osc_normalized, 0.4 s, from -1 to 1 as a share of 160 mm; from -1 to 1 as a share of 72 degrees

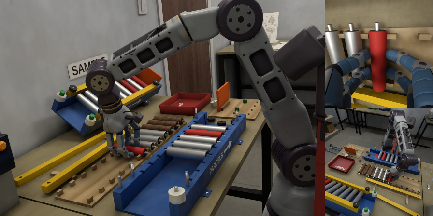R 759 157 30, -1 -28 -96, 0 96 -28, 22, tips 19 -20 146, 18 19 146, -18 19 147, -18 -20 146. Camera 205 887 434, 48 -83 -30, -88 -47 -10

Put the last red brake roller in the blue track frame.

[-0.007, -0.006, 0.086, 0.000, 0.000, 0.000, 0.91, 0.000, 0.070, -0.045, 0.000, -0.095, -0.062, 0.000, -0.090, -0.063, 0.000, 0.094, -0.068]
